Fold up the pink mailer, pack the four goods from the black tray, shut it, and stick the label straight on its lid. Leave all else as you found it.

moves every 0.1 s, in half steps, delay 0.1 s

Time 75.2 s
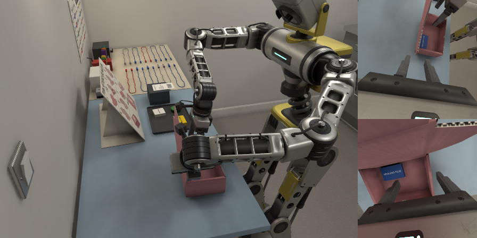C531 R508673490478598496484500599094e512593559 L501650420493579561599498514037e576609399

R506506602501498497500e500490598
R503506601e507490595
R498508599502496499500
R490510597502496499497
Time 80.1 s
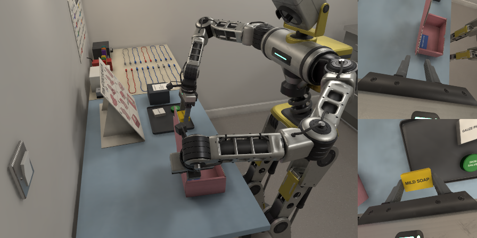C531 R501682545483598496478500598069e525598609 L501650420493579561599498514037e577609399

R534474405500506500500
R534476405499506498500
R534476405499506498500e463492413
R532478405500506500500
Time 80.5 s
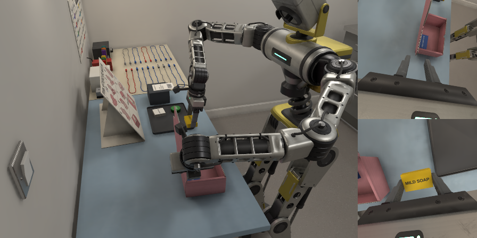C531 R509676525483599497483500598069e516597591 L501650420493579561599498514037e577609399

R528482402500506500500
R521492402
R515498400
R514500398e496504397
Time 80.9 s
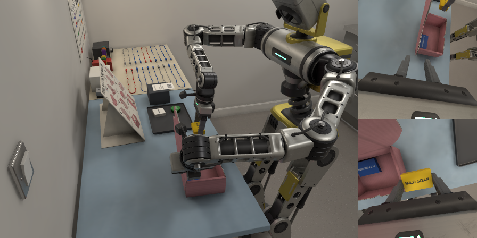C531 R514673503483599498486499599069e511598570 L501650420493579561599498514037e577609399

R514502398
R511510409
R509524426
R504548459
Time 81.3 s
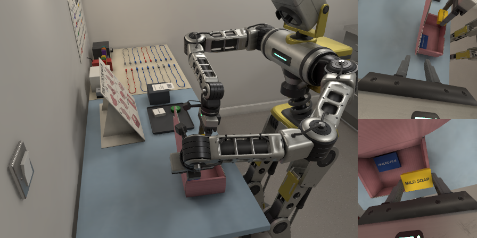C531 R517674485483599498486499599069e512600554 L501650420493579561599498514037e577609399

R501568486
R500574500
R501566502e508530489
R500552500e507522492
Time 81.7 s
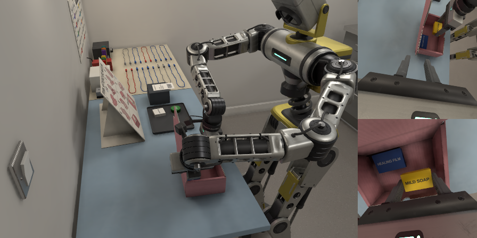C531 R518687479483599498486500599069e515609547 L501650421493579561599498514037e576609399

R498536501
R501522502
R500510500
R500504500
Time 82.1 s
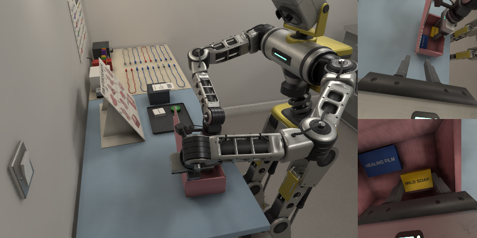C531 R518696479483599498486500599069e516613546 L501650420493579561599498514037e577609399

R500502500500500500510
R500500500500500500505
hold
R500500500
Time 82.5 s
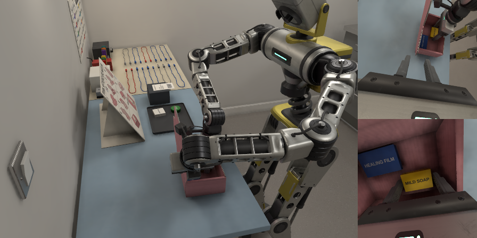C531 R518696479483599498486500599074e516613546 L501650420493579561599498514037e577609399

hold
hold
R500470500
R500436500
R499414503
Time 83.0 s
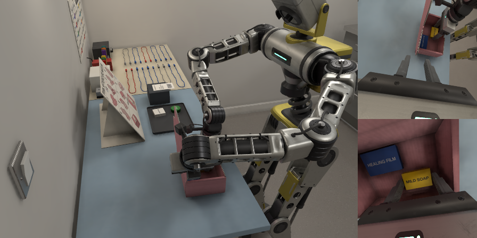C531 R518692479483599498486500599074e516612546 L501650420493579561599498514037e577609399

R499410507e489444517
R493426524
R486450549500498500500
R480478575500496500500
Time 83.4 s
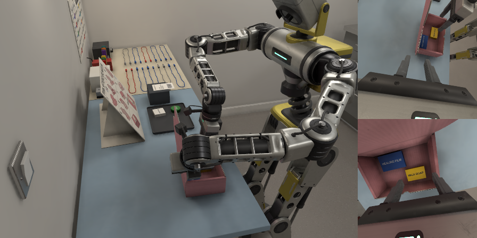C531 R517675483483598497485500599074e513601551 L501650420493579561599498514037e577608399

R477494591500496500500
R474504597502496499500e498486595
R472506598502496499500
R469506597500496500500
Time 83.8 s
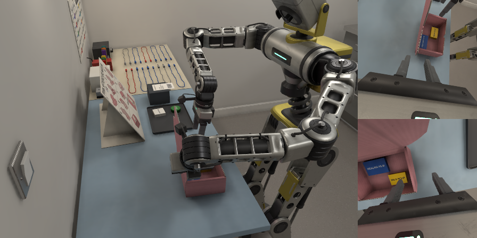C531 R511674502483599497482500598074e511598570 L501650421493579561599498514037e576609399

R464506596500496500500
R457508592500496500500
R453510588503496501500e529494578
R450510587503496501500e531492572
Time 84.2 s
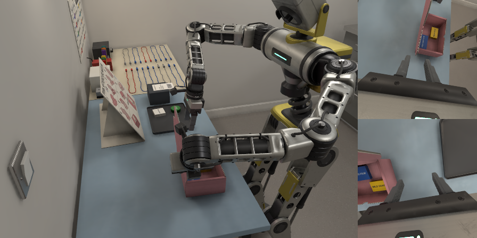C531 R502675525483598496479500598074e517597595 L501649421493579561599498514037e577609399

R450510587500496500500e534498570
R451510589500496500500e539500565
R449510590500496500500e536500558
R448510588500496500500e534502550
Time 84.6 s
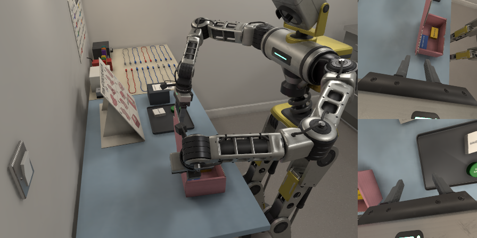C531 R492677542483598496476500597074e522597606 L501650421493579561599498514037e577609399

R448510588500496500500e530504541
R450510587502496499500e528502535
R450508587501496502497e525502529
R449510590501496502500
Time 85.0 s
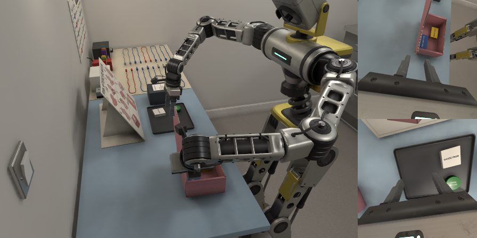C531 R481679560484599495473500596073e529597615 L501650420493579561599498514037e577609399

R448510588500496500500
R451510584500496500500
R456508577501496502500
R471504550
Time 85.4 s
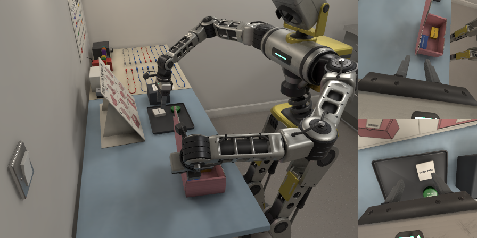C531 R470682579484598494470500595071e533599619 L501650420493579561599498514037e577609399

R489502522
R497500504
hold
hold
R500526500500498500500
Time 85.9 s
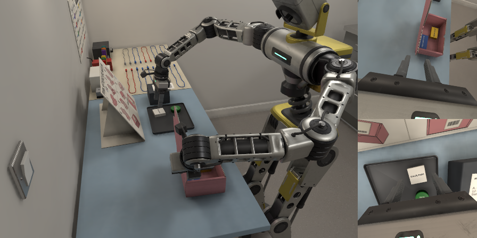C531 R467682584483598495470500595071e534599620 L501650420493579561599498514037e577609399

R501550502
R501558502
R498550501500500500500e487510484
R500536500e488506486
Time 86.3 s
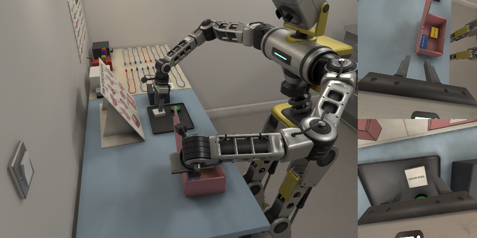C531 R467690584483598495469500595071e532603618 L501650420493579561599498514037e577609399

R500520500e494506494
R501510502
R498504501
R499500498
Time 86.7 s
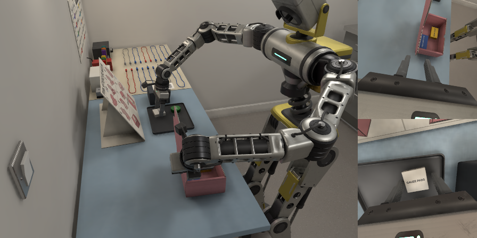C531 R467696584483598495469500595071e531604616 L501650421493579561599498514037e576609399

hold
hold
R500500500500500500478
hold
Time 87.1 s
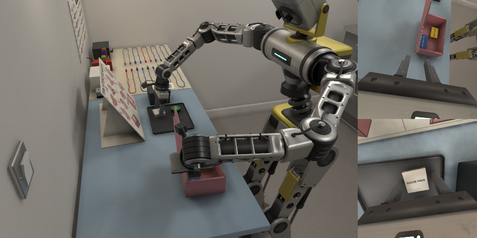C531 R467696584483598495469500595071e530604616 L501650420493579561599498514037e577609399

hold
hold
R500496500
R500480500500500500494
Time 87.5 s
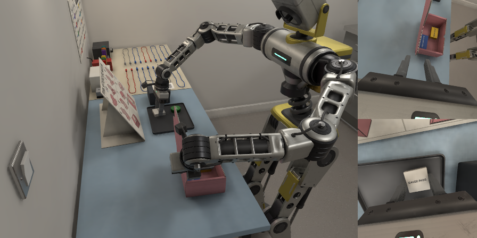C531 R467696584483598495469500595054e530604616 L501650420493579561599498514037e577609399

R500462500
R500454500
R500456500
R501472502
